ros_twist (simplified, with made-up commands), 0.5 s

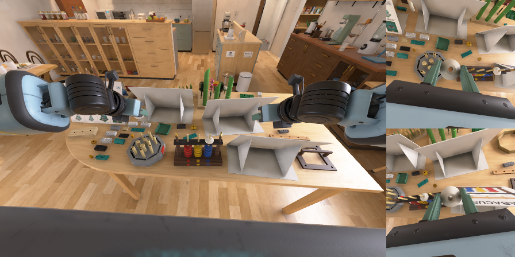R 489 -228 363, 67 10 -74, 14 -99 0, 42. L 493 229 362, 66 -8 -74, -12 -99 0, 42. Base. Head 3 45. Camera 114 3 670, 70 4 -71, 5 -100 0

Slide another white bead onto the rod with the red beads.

right_twist: {linear: {x: 0.000, y: 0.000, z: 0.000}, angular: {x: 0.00, y: 0.00, z: 0.00}}
right_gripper: {position: 0.032}
left_twist: {linear: {x: 0.000, y: 0.000, z: 0.000}, angular: {x: 0.00, y: 0.00, z: 0.00}}
left_gripper: {position: 0.032}
cmd_vel: {linear: {x: 0.048, y: -0.049}, angular: {z: 0.275}}
head: {pan: 0.00, tilt: 0.00}
